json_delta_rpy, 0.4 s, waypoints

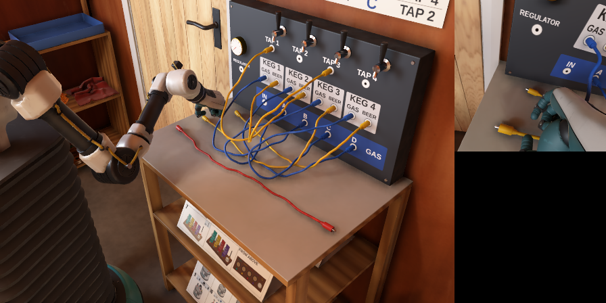R 552 -350 43, 22 26 -94, 76 -65 0, 14, tips 18 26 106, 17 68 108, 6 44 74, -10 40 67, -21 39 59. Base. Camera -508 -947 754, 73 37 -58, 43 -90 -4

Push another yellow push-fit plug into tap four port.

{"arm": {"position": {"x": 18.4, "y": 21.9, "z": -36.0}, "rotation": {"roll": 4.9, "pitch": -4.8, "yaw": 7.1}, "thumb": {"thumb_x": 0.0, "thumb_y": -0.1, "thumb_z": 0.0}, "index": {"index_x": -0.1, "index_y": 0.6, "index_z": -0.7}, "middle": {"middle_x": 0.0, "middle_y": 0.0, "middle_z": 0.1}, "ring": {"ring_x": -0.1, "ring_y": 0.4, "ring_z": 0.1}, "little": {"little_x": 0.2, "little_y": 0.2, "little_z": 0.1}}, "base": {"forward": 0.3, "left": -0.2, "turn_left": 0.0}}
